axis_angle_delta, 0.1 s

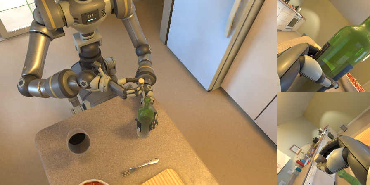R 653 -3 394, 13 99 4, 99 -13 -4, 15, tips 11 27 104, 19 54 105, 6 55 105, -8 36 47, -18 35 43. L 681 23 108, 49 -87 -1, -87 -49 -8, 66, tips 15 2 105, 17 -79 107, 3 -75 107, -11 -75 103, -23 -75 92. Camera 1110 -290 1080, -50 31 -81, 49 87 3

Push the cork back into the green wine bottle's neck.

right position: 0.1 0.1 -0.1; gripper: 0.0; thumb: 0.2 1.4 -0.5; index: -0.1 -0.7 -0.2; middle: -0.1 -0.8 -0.3; ring: 0.0 -0.1 0.0; little: 0.1 -0.1 0.1
left position: 0.0 0.1 -0.4; rotation: 0.36 0.80 0.49 0.4; gripper: 5.1; thumb: -0.2 -4.5 -0.5; index: 0.0 1.6 0.1; middle: 0.1 1.6 -0.3; ring: 0.0 0.8 0.0; little: -0.1 0.3 0.1
